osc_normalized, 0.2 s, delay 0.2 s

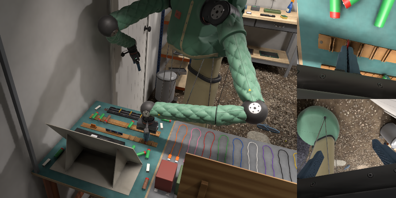R 227 -394 86, -29 0 -96, -19 -98 6, 110. L 570 311 29, 0 -1 -100, 63 -77 1, 2. Base. Camera 1153 1152 1004, -47 -68 -57, -84 53 6

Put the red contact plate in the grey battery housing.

[0.000, 0.000, 0.000, 0.000, 0.000, 0.000, -1.00, 0.011, -0.075, 0.116, 0.000, 0.000, 0.000, 1.00, 0.000, 0.000, 0.000]
